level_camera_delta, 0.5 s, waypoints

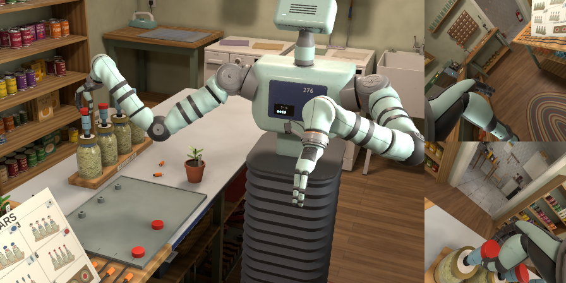R -453 612 1733, -1 100 0, -81 0 59, 32, tips 12 17 104, 18 62 105, 3 62 105. L 228 580 1072, 0 100 0, 34 0 94, 81, tips 13 10 103, 18 -89 104, 3 -90 105. Base. Camera 901, 1 39 92, 100 -2 0

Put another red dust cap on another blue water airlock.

R500507499500500500486t501511498i499492499m500496499 L500500500500500500500 B500500500
